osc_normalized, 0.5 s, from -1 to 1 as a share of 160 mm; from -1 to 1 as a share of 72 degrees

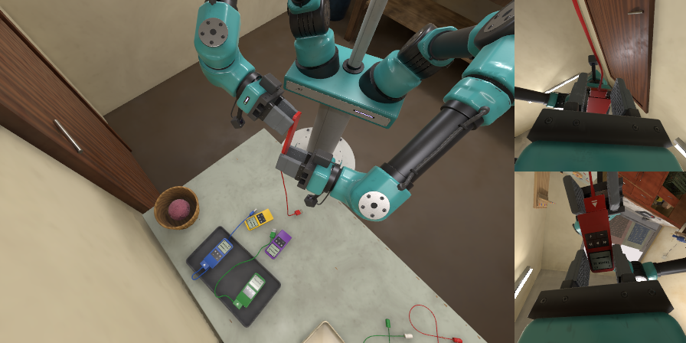R 606 -35 374, 17 94 -30, -87 0 -50, 39. L 645 -13 296, 1 -100 1, 86 1 50, 40. Camera 913 72 805, -37 -23 -90, -48 88 -3

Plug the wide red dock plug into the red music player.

[0.014, -0.005, 0.000, -0.007, 0.000, 0.007, 0.39, -0.041, 0.427, -0.036, 0.000, 0.000, 0.000, 0.15]
